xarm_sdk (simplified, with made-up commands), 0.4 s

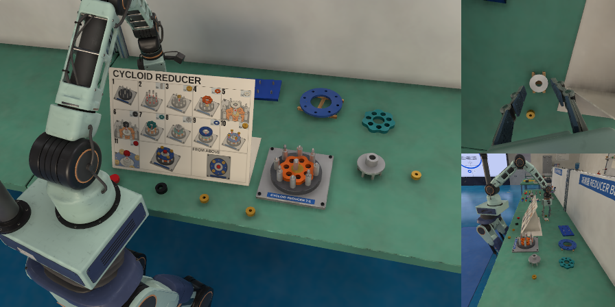R 530 157 53, 0 0 -100, -78 -63 0, 63. Base. Camera -341 -643 1024, 57 37 -74, 47 -88 -8
arm.set_servo_cartesian([530.3, 156.7, 52.5, 180.0, -0.1, -51.1])
arm.set_gripper_position(390)
base.move(0.0, 0.0, 0.0)

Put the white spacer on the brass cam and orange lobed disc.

arm.set_servo_cartesian([529.8, 155.3, 44.8, 180.0, -0.1, -51.1])
